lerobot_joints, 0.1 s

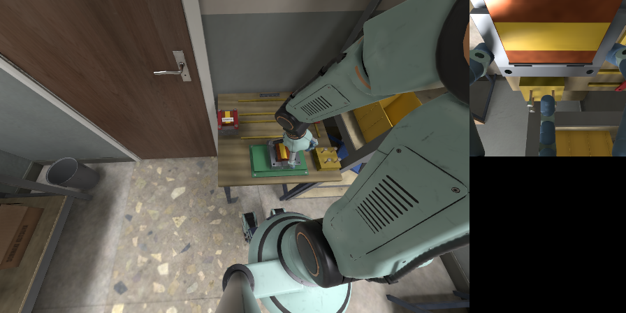R joints -3 6 140 -41 37 73, 279 -85 940, -3 -39 -92, 83 -53 20, 96, tips 0 -67 146, 60 37 146, -27 15 144. Torso joints 265. Base. Camera 34 202 1492, 42 -6 -91, -13 -99 0
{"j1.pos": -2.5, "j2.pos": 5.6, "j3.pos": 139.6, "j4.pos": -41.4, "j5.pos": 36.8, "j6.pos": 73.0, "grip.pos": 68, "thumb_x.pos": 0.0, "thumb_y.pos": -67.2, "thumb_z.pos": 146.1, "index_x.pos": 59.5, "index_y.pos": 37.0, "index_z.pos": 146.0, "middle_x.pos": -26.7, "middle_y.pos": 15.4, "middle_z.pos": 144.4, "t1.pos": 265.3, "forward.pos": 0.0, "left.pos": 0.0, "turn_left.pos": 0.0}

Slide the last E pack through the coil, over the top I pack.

{"j1.pos": -5.3, "j2.pos": 5.6, "j3.pos": 139.2, "j4.pos": -39.9, "j5.pos": 37.8, "j6.pos": 74.2, "grip.pos": 57, "thumb_x.pos": -1.0, "thumb_y.pos": -46.2, "thumb_z.pos": 147.1, "index_x.pos": 40.0, "index_y.pos": 10.8, "index_z.pos": 146.3, "middle_x.pos": -26.0, "middle_y.pos": 15.2, "middle_z.pos": 144.2, "t1.pos": 265.4, "forward.pos": 0.0, "left.pos": -0.2, "turn_left.pos": 0.0}
